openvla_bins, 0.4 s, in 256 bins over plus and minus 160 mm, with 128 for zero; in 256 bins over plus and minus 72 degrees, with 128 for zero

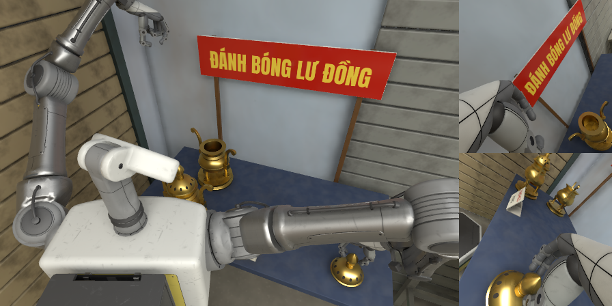R 406 342 905, 4 78 63, -72 -41 55, 39, tips 14 23 134, 26 78 135, 7 79 135, -11 44 68. L -260 -382 971, 3 78 62, -80 39 -46, 15, tips 16 -28 122, 18 -73 123, 7 -47 80, -11 -43 71. Base. Camera 944, -3 -78 -62

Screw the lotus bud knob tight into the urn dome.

128 128 129 125 65 78 97 128 128 128 128 128 128 128 128 128 128 128 128 128 128 128 128 128 128 37 128 128 128 128 128 128 128 128 128 128 128 128 128 128 128
